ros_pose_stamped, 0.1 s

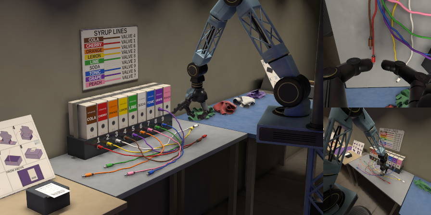R 566 -242 138, 5 -15 -99, 96 -27 9, 16, tips 0 -21 158, 30 124 157, 0 19 160, -30 123 159. Base. Camera -77 2043 781, 34 -91 -24, -94 -35 0
pose: {position: {x: 0.5657, y: -0.2416, z: 0.1382}, orientation: {x: 0.797, y: 0.599, z: -0.025, w: 0.075}}
gripper: {position: 0.0161}
thumb: {thumb_x: 0.0000, thumb_y: -0.0209, thumb_z: 0.1581}
index: {index_x: 0.0303, index_y: 0.1244, index_z: 0.1567}
middle: {middle_x: 0.0000, middle_y: 0.0185, middle_z: 0.1604}
ring: {ring_x: -0.0303, ring_y: 0.1229, ring_z: 0.1587}
base: {forward: 0.0000, left: 0.0000, turn_left: 0.000}

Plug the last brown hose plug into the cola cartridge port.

pose: {position: {x: 0.5581, y: -0.2511, z: 0.0855}, orientation: {x: 0.822, y: 0.564, z: -0.035, w: 0.072}}
gripper: {position: 0.0158}
thumb: {thumb_x: 0.0000, thumb_y: -0.0211, thumb_z: 0.1582}
middle: {middle_x: 0.0000, middle_y: 0.0192, middle_z: 0.1596}
ring: {ring_x: -0.0303, ring_y: 0.1252, ring_z: 0.1567}
